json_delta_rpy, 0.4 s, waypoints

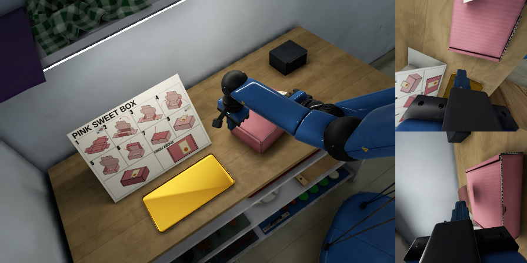R 546 -41 159, 83 -38 -40, -40 9 -91, 0. L 642 116 139, 18 -4 -98, -96 22 -18, 0. Base. Camera 257 604 927, 47 -41 -78, -80 -56 -19

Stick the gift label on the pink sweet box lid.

{"right": {"position": {"x": -0.4, "y": 1.1, "z": -1.2}, "rotation": {"roll": 0.2, "pitch": 0.2, "yaw": 0.1}}, "left": {"position": {"x": 0.0, "y": -0.6, "z": 0.0}, "rotation": {"roll": 0.0, "pitch": -0.1, "yaw": 0.0}}, "base": {"forward": 0.0, "left": -0.3, "turn_left": 0.0}}
